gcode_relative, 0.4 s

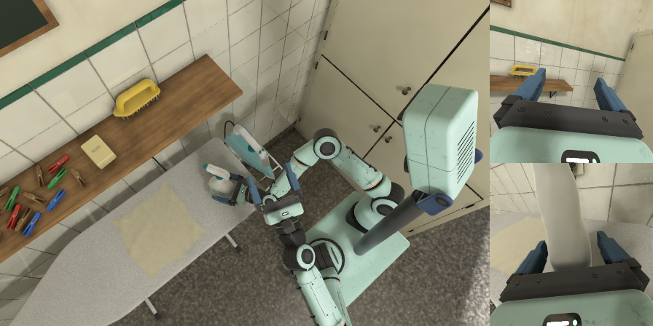R 441 258 957, 83 51 -23, 53 -85 0, 94. L 240 213 1453, 91 -31 28, -33 -95 -1, 94. Camera 44 458 2297, 29 -24 -93, -64 -77 0

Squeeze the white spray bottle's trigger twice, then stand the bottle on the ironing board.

T1 G91 G1 X-42.3 Y-26.3 Z27.3
